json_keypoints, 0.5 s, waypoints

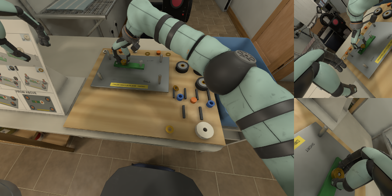R 605 178 57, 0 -1 -100, 16 99 -1, 21, tips 13 20 105, 18 54 106, 3 53 105. L 418 299 243, 0 0 -100, -98 17 0, 42, tips 12 -12 104, 17 -66 105, 3 -67 105. Base. Head 7 42. Camera 224 14 392, 51 9 -85, 12 -99 -3
{"right": {"points": [604.7, 179.2, 177.3, 601.7, 158.2, 57.4, 608.2, 198.4, 57.2], "thumb": [13.1, 20.5, 104.7], "index": [17.8, 54.2, 106.0], "middle": [3.5, 53.4, 105.4]}, "left": {"points": [418.1, 299.4, 363.0, 387.3, 304.7, 243.0, 448.5, 293.9, 242.9], "thumb": [12.2, -11.8, 104.3], "index": [17.4, -66.3, 105.3], "middle": [3.1, -66.8, 105.4]}, "base": [0.0, 0.0, 0.000], "head": [0.127, 0.730]}

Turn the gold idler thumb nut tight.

{"right": {"points": [603.3, 177.7, 177.1, 591.8, 172.2, 57.2, 614.5, 183.2, 57.1], "thumb": [14.1, 37.0, 100.2], "index": [16.9, 41.7, 102.0], "middle": [3.4, 47.5, 103.4]}, "left": {"points": [418.6, 298.4, 363.0, 387.7, 304.0, 243.1, 449.1, 293.1, 243.0], "thumb": [12.3, -11.6, 104.3], "index": [17.3, -65.6, 105.2]}, "base": [0.1, 0.0, 0.000]}
